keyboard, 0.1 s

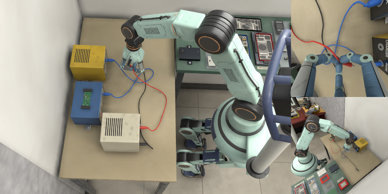R -26 1113 657, -2 99 -15, -70 9 71, 3, tips 0 -9 131, 8 4 132, -10 4 132. Base. Camera 1995, 2 91 42, 100 -3 0

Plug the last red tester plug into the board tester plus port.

> a7 s24 k4 q5 j2 x3 index 0 0 1
